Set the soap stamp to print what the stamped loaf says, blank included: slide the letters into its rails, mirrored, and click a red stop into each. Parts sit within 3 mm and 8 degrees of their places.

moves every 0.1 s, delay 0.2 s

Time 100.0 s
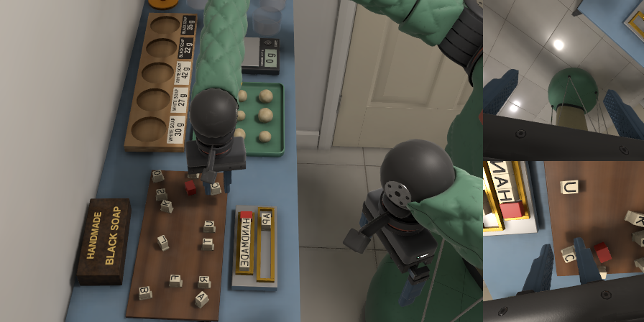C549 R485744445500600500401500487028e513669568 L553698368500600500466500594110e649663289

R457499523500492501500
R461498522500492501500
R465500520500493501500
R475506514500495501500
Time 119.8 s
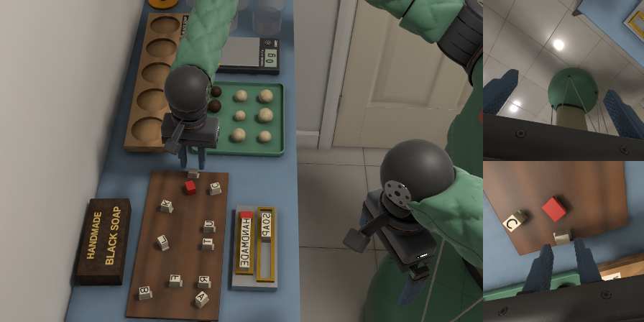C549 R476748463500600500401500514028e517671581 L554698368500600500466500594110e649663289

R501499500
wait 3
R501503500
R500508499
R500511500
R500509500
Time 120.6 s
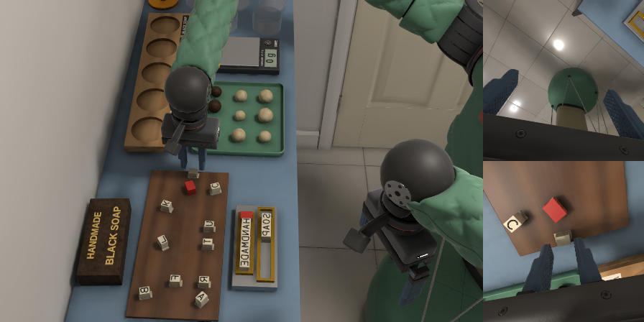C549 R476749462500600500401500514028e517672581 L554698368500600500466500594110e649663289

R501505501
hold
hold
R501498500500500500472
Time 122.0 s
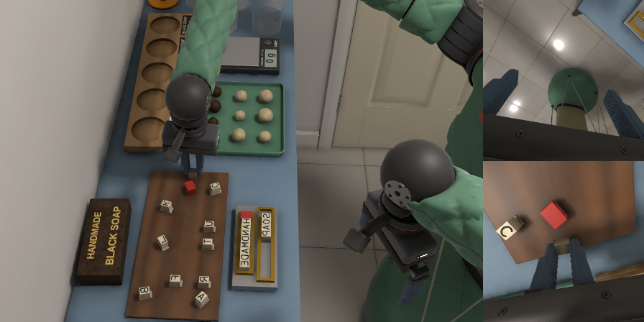C549 R476751462500600500401500514017e516673581 L553698368500600500466500594110e649663289

R513475493500499500500
R523482485500498500500
R532491479
R539496473500498499500e493493475
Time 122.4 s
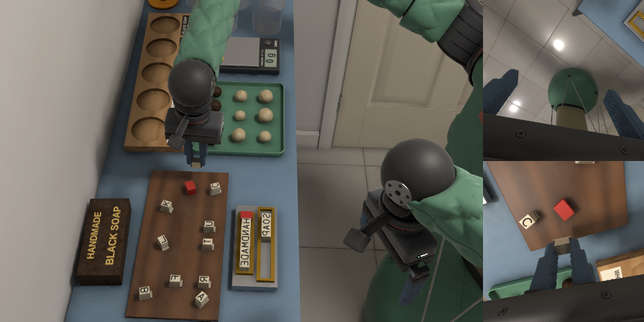C549 R481741459500600499401500512017e517667579 L554698368500600500466500594110e649663289

R543497471500497499500e493492472
R545498470500497500500e493492470
R544499471500497500500e493493469
R539499474
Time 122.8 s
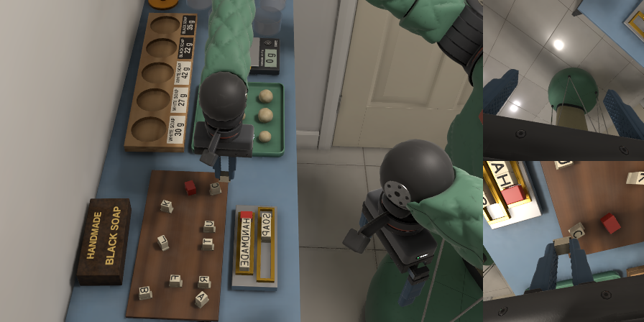C549 R498740446500600500400500509017e515663569 L553698368500600500466500594110e649663289

R535499477500498500500
R526501484499498500500
R518504490
R508507496
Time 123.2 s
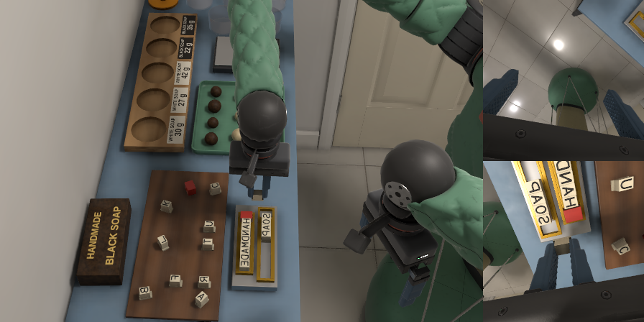C549 R512741435499600500400499506017e513660559 L554698368500600500466500594110e649663289

R503509500
hold
R501501501
hold
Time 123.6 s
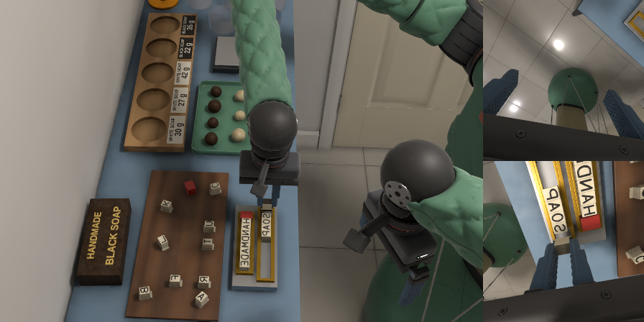C549 R514744434500600500400500506017e512662558 L553698368500600500466500594110e649663289

hold
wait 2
R500498502
R499498503
hold
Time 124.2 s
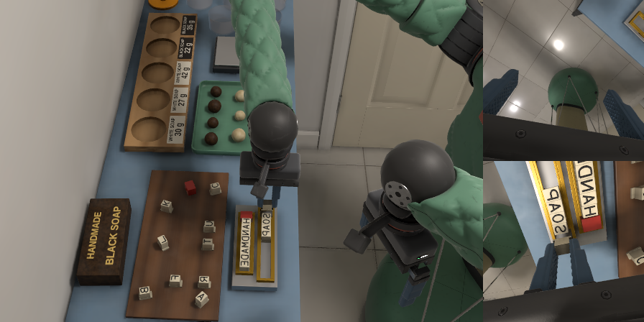C549 R514744434500600500400500506017e512661558 L554698368500600500466500594110e649663289

hold
R501499501
hold
R501500501
R501502501
R501504501
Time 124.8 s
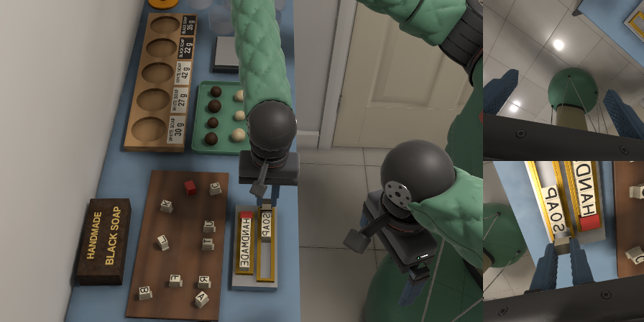C549 R514744434500600500400500506017e512662558 L554698368500600500466500594110e649663289

R501505501
R501505501
R501505501
R501505501
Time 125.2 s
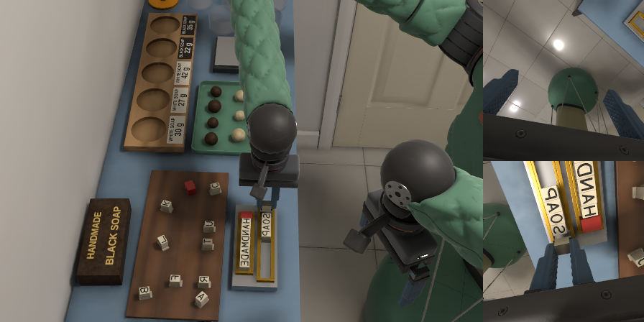C549 R514746434500600500400500506017e512663558 L554698368500600500466500594110e649663289

R501504501e498503494
R501504501
R501504501
R501505501
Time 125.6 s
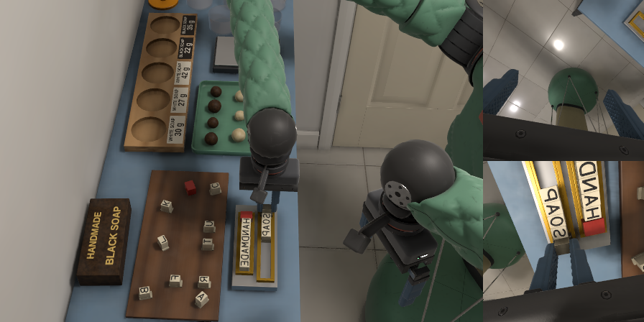C549 R514749434500600500400500506017e512663557 L553698368500600500466500594110e649663289

R501503500500500499500
R501501499
R501500497
R501500495
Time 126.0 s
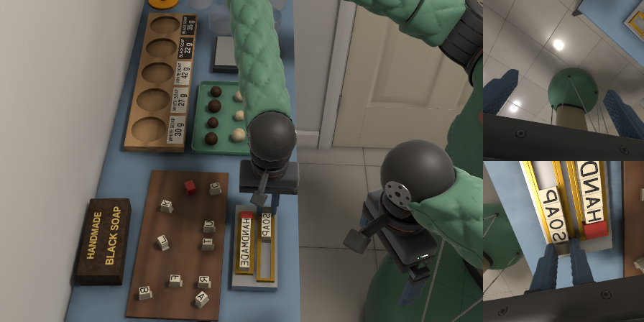C549 R514750434500600500400500505017e511664556 L553698368500600500466500594110e649663289

R501500494
R501500494
R501500495
R501500495
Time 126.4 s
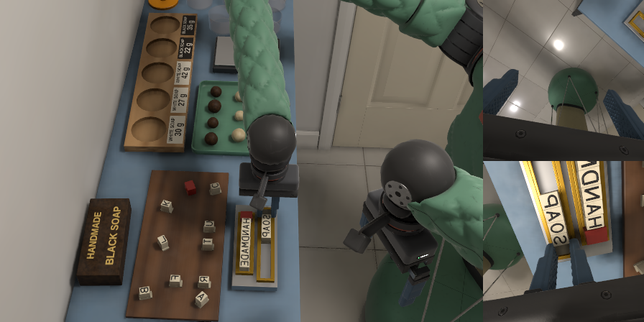C549 R514750432500600500400500506017e510664554 L554698368500600500466500594110e649663289

R501500495500500500511
hold
hold
hold
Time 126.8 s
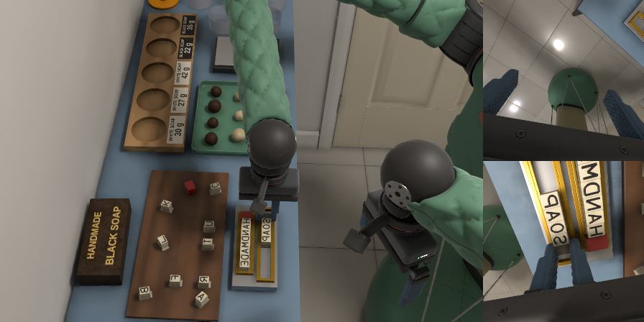C549 R514750429500600500400500505017e510664551 L554698368500600500466500594110e649663289

hold
hold
R500488501
R500480501500501500500
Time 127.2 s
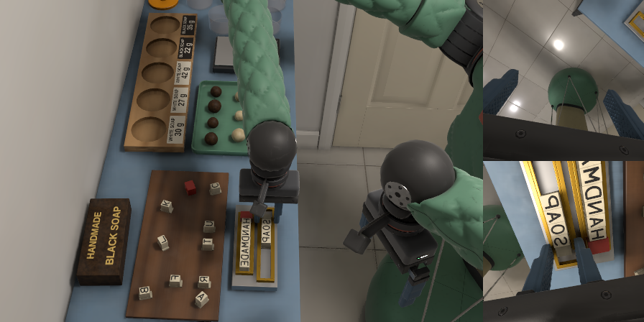C549 R514751429500600500400500505028e510664552 L554698368500600500466500594110e649663289

R497481501500506500500
R494489502500513500500e501495498
R487495503500525500500e501496498
R482498504500536500500e502494498
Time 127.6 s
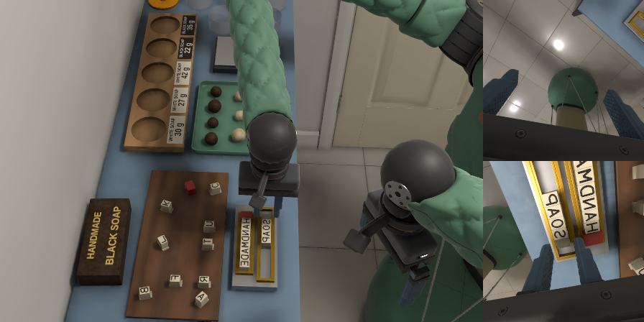C549 R513745429500600500401500511028e511661552 L554698368500600500466500594110e649663289

R478499505500544500500e502495498
R476498505500548500500e502494498
R474499505500550500500e502493496
R474498505500551501500
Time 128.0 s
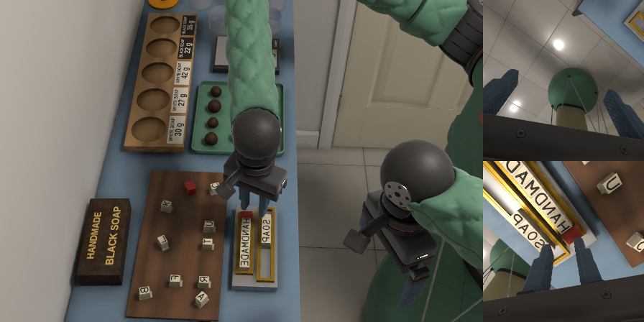C549 R505744431501600500421500562028e513657553 L553698368500600500466500594110e649663289

R475499505500549501500
R475499505500549500500
R474499505500550500500e502493491
R474498506500551500500e503490489
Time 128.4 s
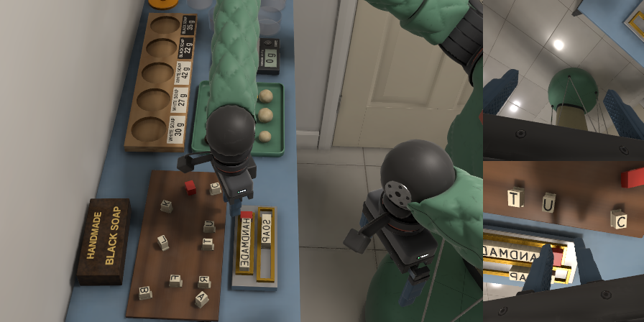C549 R494744433500600500484500599028e515653553 L554698368500600500466500594110e649663289

R475498505500550501500
R475498505500550501500
R475499505500550500500
R475499505500550500500e494509493
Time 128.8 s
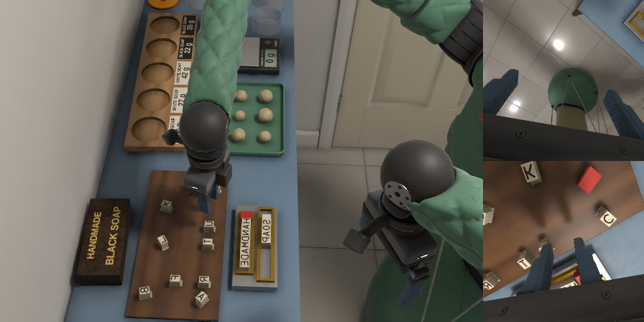C549 R482744435500600500556500583028e517648550 L554698368500600500466500594110e649663289

R474498505500551500500e494509492
R474499506500549500500
R477498505500546500500
R480500504500541500500e500495482
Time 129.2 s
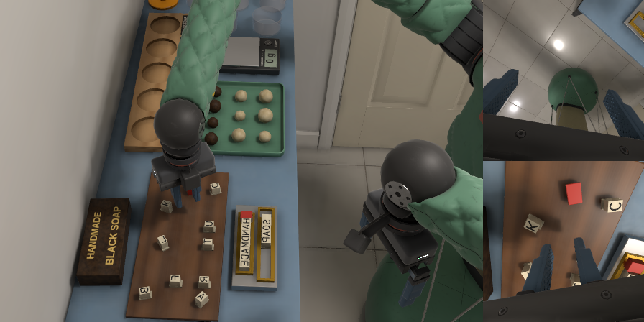C549 R471744437501600500597500523028e516648548 L553698368500600500466500594110e649663289

R486506503500531500500e507481470
R491511502500519501500e514469458
R496507502500509501500e511478467
hold
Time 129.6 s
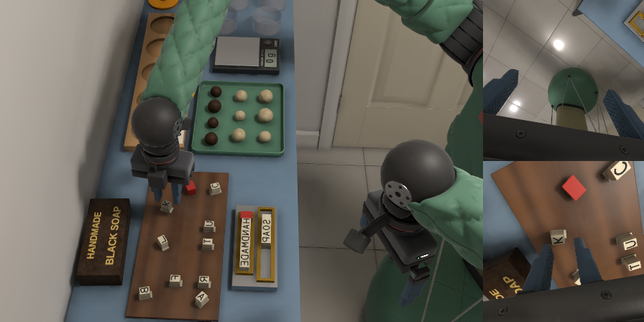C549 R464746438501600500596499474028e518643543 L554698368500600500466500594110e649663289

hold
R499499502500500500500
R500499501
hold
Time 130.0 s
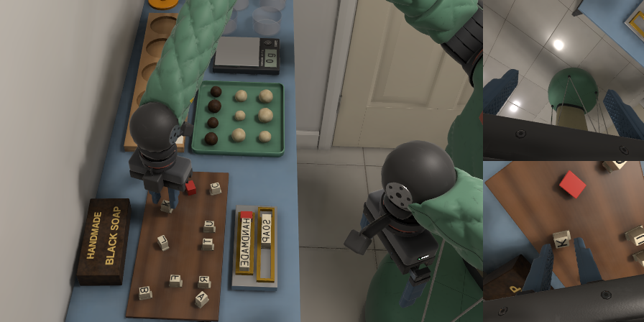C549 R463748438500600500594500466028e522635536 L553698368500600500466500594110e649663289

R501503501
R500508502
R499511502e494509489
R500509501
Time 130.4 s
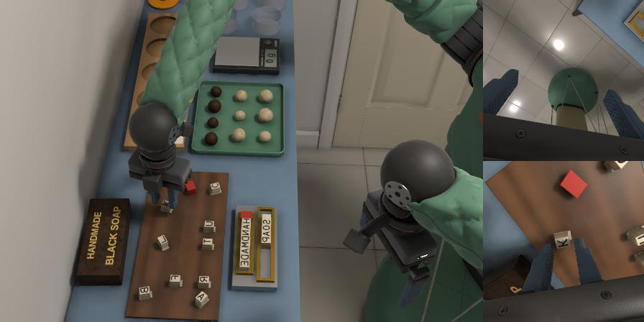C549 R463749438500600500594500466028e522636535 L554698368500600500466500594110e649663289

R501504501
hold
hold
R500499502500501500472
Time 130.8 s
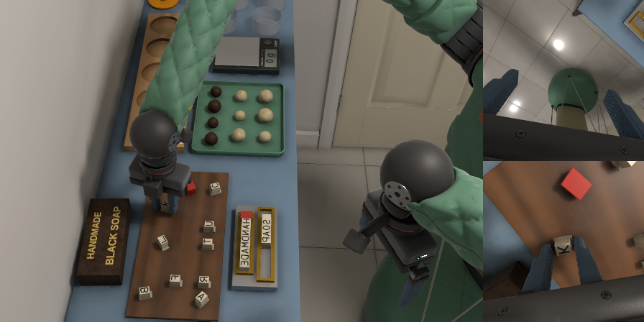C549 R462753438500600500594500466028e521636534 L553698368500600500466500594110e649663289

hold
R501499501
hold
hold
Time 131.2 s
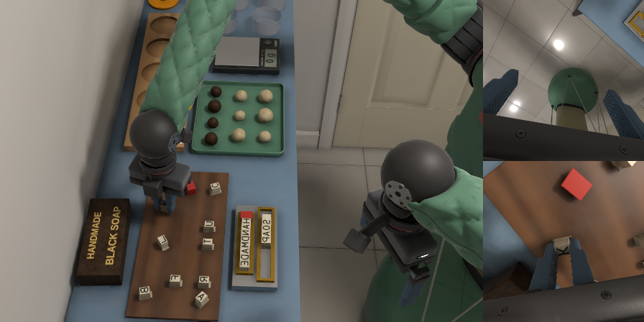C549 R462753438500600500594500465017e521636534 L554698368500600500466500594110e649663289

hold
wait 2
R500486501
R501474501500499500500
R504470501500493500500
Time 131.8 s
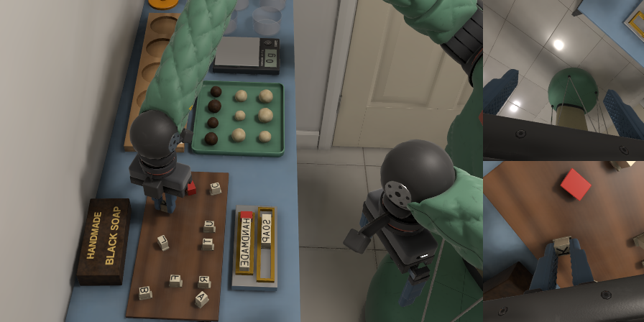C549 R462751438500600500594500465017e522636534 L553698368500600500466500594110e649663289

R508475501500486500500
R514484501500475500500e493511512
R519491500500465500500e486524520
R523497500500456500500e479539527
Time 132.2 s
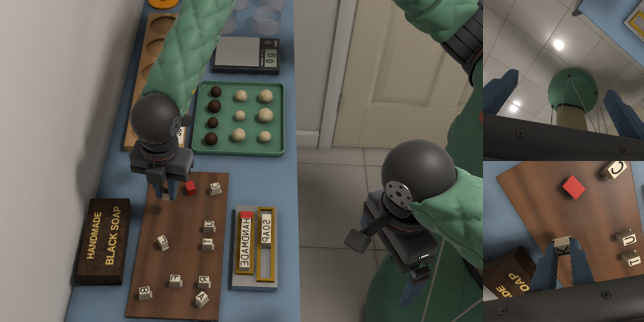C549 R466741438500600500599500485017e524634539 L554698368500600500466500594110e649663289

R525498501500452500500e481537523
R526499501499451500500e488525514
R528498499499449500500
R529498499500450500500
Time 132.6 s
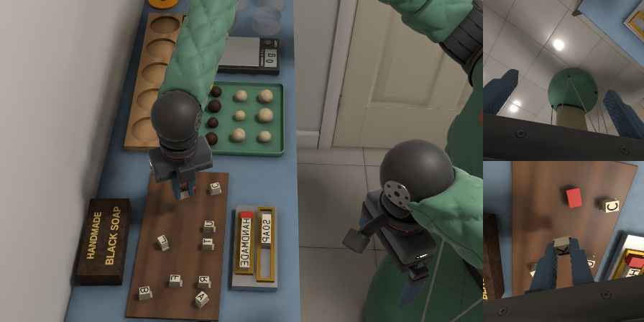C549 R475741438500600500586500551017e518645551 L553698368500600500466500594110e649663289

R528499500501450500500
R527500500500449499500e492516503
R526499500500449499500e493515502
R527499500500449500500e493515502
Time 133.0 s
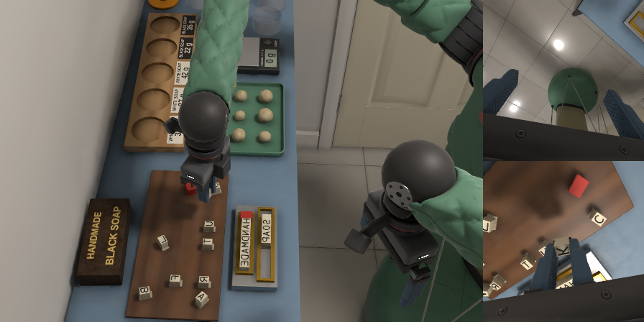C549 R487740436500600500528500596017e517650555 L554698368500600500466500594110e649663289

R527499500500449500500e493515501
R527498500500450500500e494514500
R527499499500450499500e493516500
R528499499500449499500e493515499
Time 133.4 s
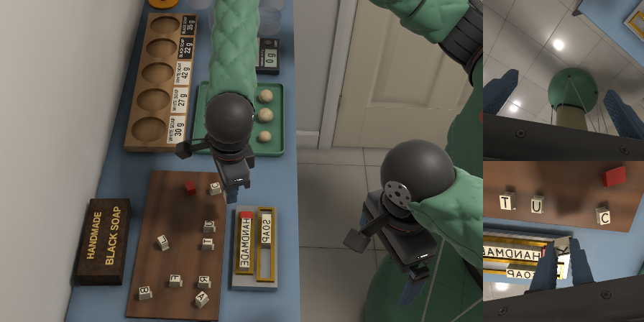C549 R498740436500600500456500590017e515654557 L554698368500600500466500594110e649663289

R526498500500451500500e494513499
R524499501499454500500e495512498
R522499501499458499500
R517501500500470499500
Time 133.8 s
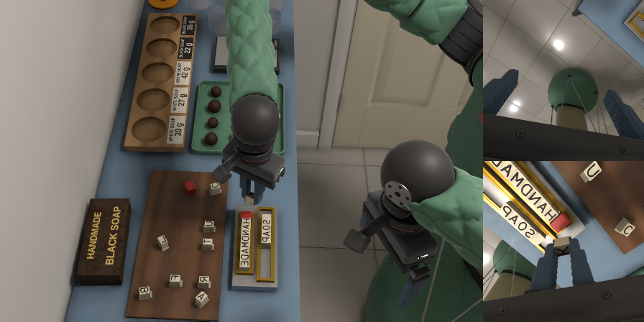C549 R509740435500600500407500537017e514659559 L554698368500600500466500594110e649663289

R512504500500480500500
R505507501500490500500
R502508501
R501506501
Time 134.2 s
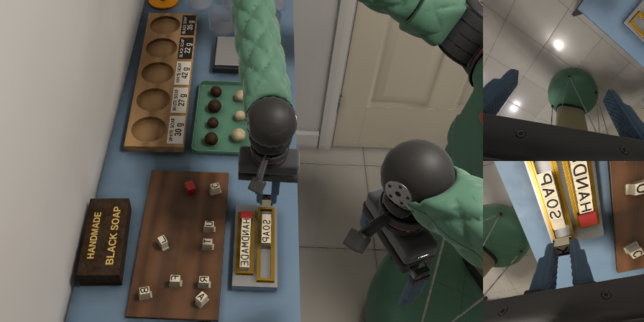C549 R514742434500600500400500505017e512662558 L554698368500600500466500594110e649663289

hold
hold
hold
R501500502
R500502502
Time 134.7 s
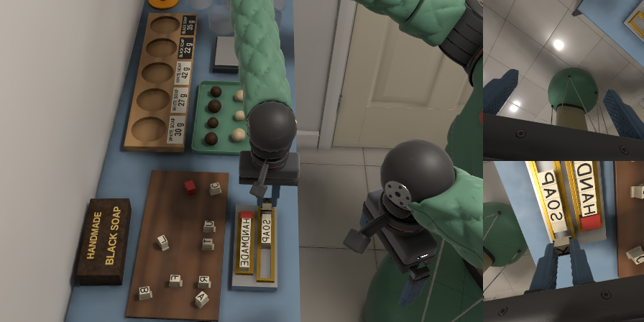C549 R514744434500600500400500505017e512663558 L554698368500600500466500594110e649663289

R500504501
R501505501
R501505501
R501504502
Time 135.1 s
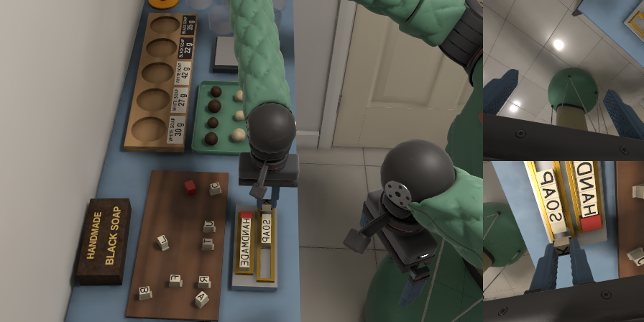C549 R514746434500600500400500505017e511664558 L554698368500600500466500594110e649663289

R500504501e498502495
R500505501
R501504501
R501504501
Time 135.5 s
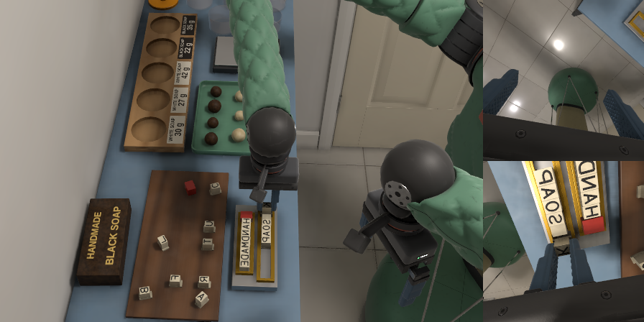C549 R514749434500600500400500505017e511664557 L554698368500600500466500594110e649663289

R500503501
R500502500
R501500498
R501499496
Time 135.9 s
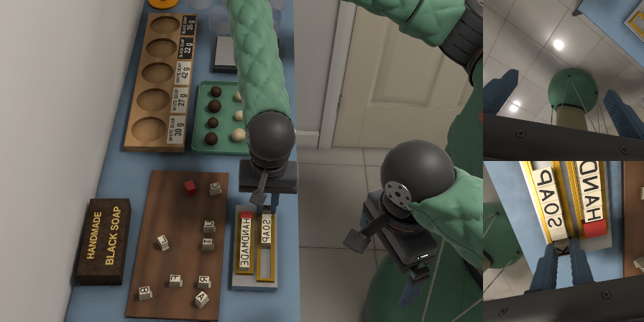C549 R514751434500600500400500505017e511665557 L554698368500600500466500594110e649663289

R501499495
R500499495
R500499496
R501499496
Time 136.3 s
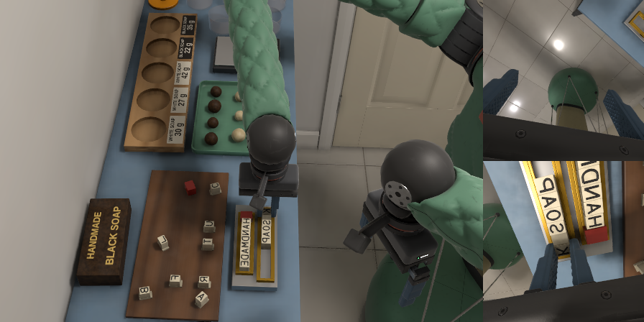C549 R514751432500600500400500505017e510665555 L554698368500600500466500594110e649663289

R501499495
R500499496500500500511
hold
hold
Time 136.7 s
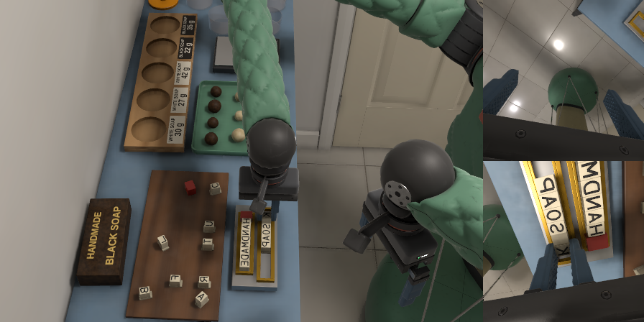C549 R514751430500600500400500505017e510665552 L554698368500600500466500594110e649663289

hold
hold
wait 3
R501489501
R501480501500501500500
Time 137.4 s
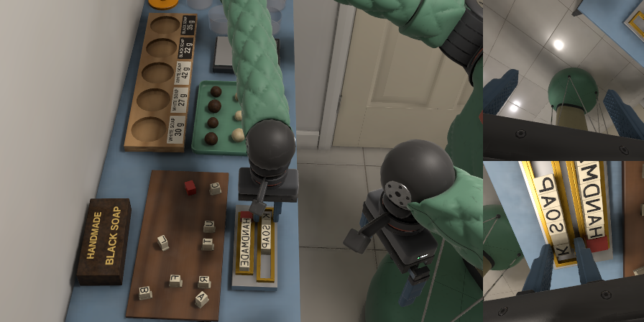C549 R514751430500600500400500505028e510665552 L554698368500600500466500594110e649663289

R499481503500507501500
R496488505500514500500e502494501
R492495507500526500500e502495503
R488498510500537500500e503495504
